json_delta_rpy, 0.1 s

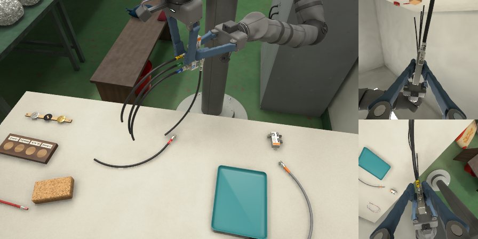R 667 -78 315, -4 3 -100, -65 -76 0, 21. L 635 -52 304, 75 -65 13, 66 75 4, 16. Camera 1228 13 753, -61 -13 -78, -16 99 -4

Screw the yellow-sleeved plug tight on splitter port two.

{"left": {"rotation": {"roll": -9.5, "pitch": 8.0, "yaw": -2.3}, "grip": 0.00}}
